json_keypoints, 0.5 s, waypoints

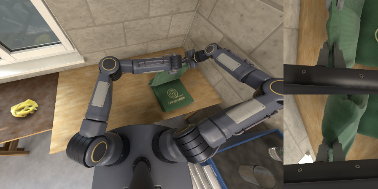R 583 -300 1038, 39 50 -77, -78 -26 -57, 7. L 557 -219 1037, 62 -15 -77, -78 -26 -57, 7. Base. Head -2 61. Camera 39 -5 1585, 48 -2 -88, -4 -100 0
{"right": {"points": [536.0, -359.6, 1130.6, 594.0, -296.0, 1045.9, 572.6, -303.1, 1030.3]}, "left": {"points": [482.8, -201.4, 1129.6, 546.2, -222.9, 1029.1, 567.2, -215.9, 1044.5]}, "base": [0.0, 0.0, 0.000], "head": [-0.042, 1.064]}

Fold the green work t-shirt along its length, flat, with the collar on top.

{"right": {"points": [588.7, -331.9, 1195.6, 648.1, -273.6, 1108.2, 627.2, -279.3, 1094.1]}, "left": {"points": [545.1, -171.0, 1194.3, 605.9, -197.4, 1093.5, 625.2, -192.2, 1106.6]}, "head": [-0.044, 1.063]}
